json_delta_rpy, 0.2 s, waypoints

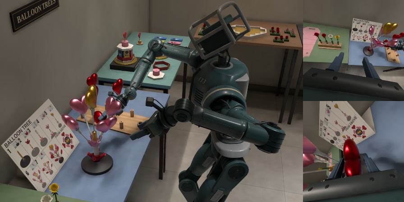R 605 -116 174, 72 48 -50, -8 -66 -75, 57. L 401 426 482, 72 -32 -62, -40 -91 0, 57. Base. Camera 373 1455 1217, -2 -86 -51, -100 2 1

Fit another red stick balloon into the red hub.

{"right": {"position": {"x": -27.2, "y": -19.6, "z": 21.6}, "rotation": {"roll": 0.2, "pitch": -0.6, "yaw": 0.4}}, "left": {"position": {"x": 0.3, "y": -0.3, "z": 0.0}}, "base": {"forward": -0.4, "left": 0.2, "turn_left": 0.0}}
